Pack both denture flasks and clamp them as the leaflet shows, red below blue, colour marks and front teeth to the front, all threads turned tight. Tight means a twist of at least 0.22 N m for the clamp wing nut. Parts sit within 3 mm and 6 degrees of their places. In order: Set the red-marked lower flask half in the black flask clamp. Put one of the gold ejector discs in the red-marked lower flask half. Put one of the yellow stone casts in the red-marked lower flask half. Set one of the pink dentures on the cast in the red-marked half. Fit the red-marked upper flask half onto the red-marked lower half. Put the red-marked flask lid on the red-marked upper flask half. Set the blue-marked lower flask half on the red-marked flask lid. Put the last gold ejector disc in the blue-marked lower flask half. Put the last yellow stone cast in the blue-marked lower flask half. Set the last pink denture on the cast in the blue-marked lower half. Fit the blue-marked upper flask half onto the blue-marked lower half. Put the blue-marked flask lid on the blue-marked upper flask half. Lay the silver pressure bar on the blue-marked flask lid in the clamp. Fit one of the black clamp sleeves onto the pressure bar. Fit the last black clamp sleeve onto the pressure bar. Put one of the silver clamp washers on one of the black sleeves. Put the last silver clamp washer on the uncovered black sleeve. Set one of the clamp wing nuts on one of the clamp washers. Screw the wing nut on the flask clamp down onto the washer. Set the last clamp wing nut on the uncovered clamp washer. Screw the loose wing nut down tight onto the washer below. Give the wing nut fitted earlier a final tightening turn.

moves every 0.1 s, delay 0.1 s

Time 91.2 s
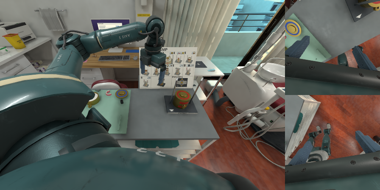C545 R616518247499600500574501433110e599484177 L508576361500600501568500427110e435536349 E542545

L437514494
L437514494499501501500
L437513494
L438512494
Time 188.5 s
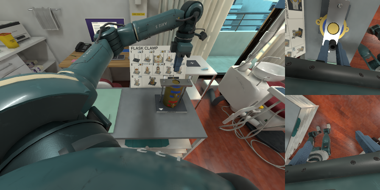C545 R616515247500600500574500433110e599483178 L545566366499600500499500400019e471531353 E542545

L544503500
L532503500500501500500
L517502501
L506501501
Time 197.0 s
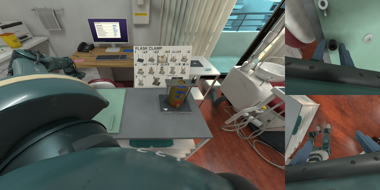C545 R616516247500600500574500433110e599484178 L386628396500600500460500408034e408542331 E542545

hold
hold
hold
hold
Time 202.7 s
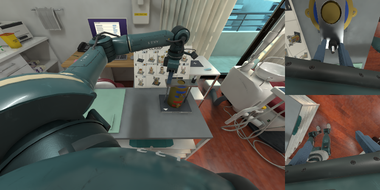C545 R616516247500600500574500433110e599484178 L537584366499600500472500404030e464537354 E542545

L491472500
L475469501
L457476503500500500506
L444489504
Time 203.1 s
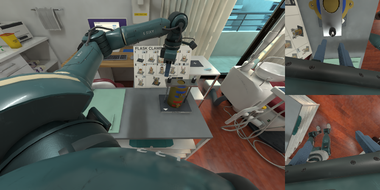C545 R616516247499600500574501433110e599484178 L530572367500600500472500404030e460533354 E542545

L437500504500501500500
L436505503
L437508503
L437511503
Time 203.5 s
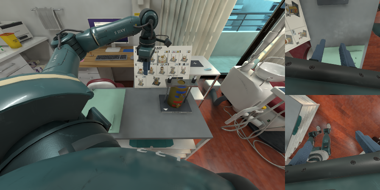C545 R616516247499600500574501433110e599484178 L503572368500600500471500404036e436535349 E542545

L438515503
L438518503
L438519504
L439520504
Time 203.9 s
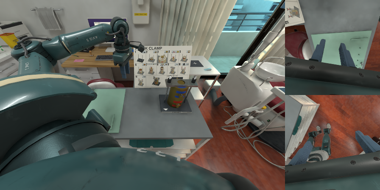C545 R616516247499600500574501433110e599484178 L476579369500600500471500404036e413537336 E542545

L440520503
Re500500500 L440520503e471502463
L439520503
L440520503501501500500
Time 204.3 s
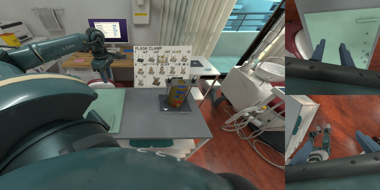C545 R616516247499600500574501433110e599484178 L449588371500600500471500404036e398537319 E542545

L439521503
L439520504e488500475
L439520504500500501500e491501479
L440520503e493501483
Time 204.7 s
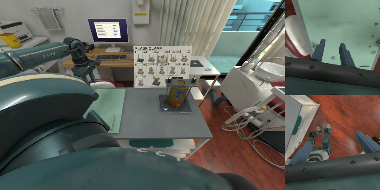C545 R616516247499600500574501433110e599484178 L423597372501600500470500405036e390537306 E542545

L440521503e495501487
L441521503e497502493
L446527503e499503499
Re500501500 L456537503e502506505
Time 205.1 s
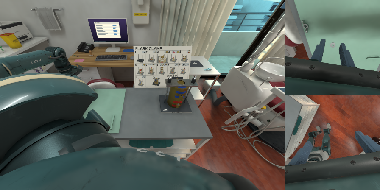C545 R616516247500600500574501433110e599484178 L396607373500600500470500404036e388537300 E542545

L470540502e504508511
L485536501e504506511
L495526501e503506507
Le501504502
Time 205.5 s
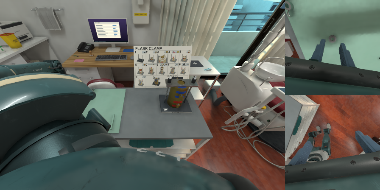C545 R616516247500600500574500433110e599483178 L385623374500600500470500405036e390540304 E542545

hold
L500500500
hold
hold
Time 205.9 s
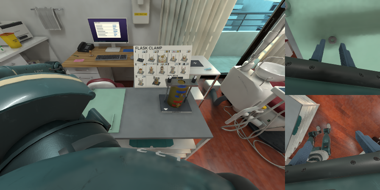C545 R616515247500600500574500433110e599483178 L385624374500600500470500404036e390541304 E542545

L501507501
L501513500
L501515500
L500512500
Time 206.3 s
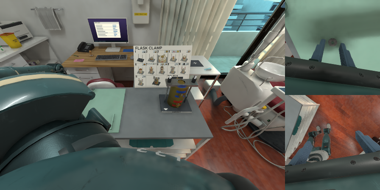C545 R616515247500600500574500433110e599483178 L385627374500600500470500405036e390541305 E542545

L499507500
hold
hold
L500501500500500500483
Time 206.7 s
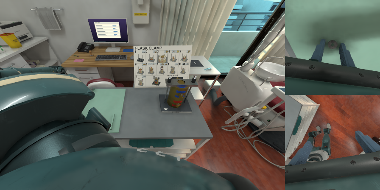C545 R616515247500600500574501433110e599483178 L385630374500600500470500405036e391541307 E542545

hold
hold
hold
hold
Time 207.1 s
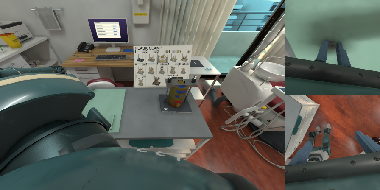C545 R616515247500600500574501433110e599483178 L385630374500600500470500405022e391541307 E542545

hold
L500487500
L501470500
L504454500
L511446499e494491485
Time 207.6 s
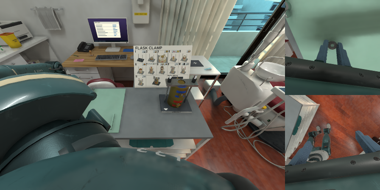C545 R616515247500600500574500433110e599483178 L385621374500600500470500405022e390540304 E542545

L528450498e495495488
L546461498
L558473498
L563480497
